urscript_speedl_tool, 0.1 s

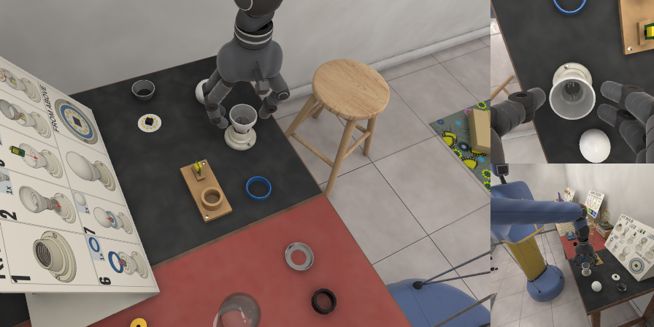R 51 583 493, 1 100 -2, -98 0 -19, 65, tips 0 -44 177, 15 43 178, -15 43 178. Camera 664, 8 84 54, 100 -9 0

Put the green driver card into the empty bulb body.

speedl(in_tool([0.005, 0.001, -0.058, 0.00, 0.00, 0.00]), a=5)
rq_move(150)
set_thumb([0.000, 0.014, -0.046])
set_index([0.000, -0.028, -0.066])
set_middle([0.000, -0.026, -0.063])
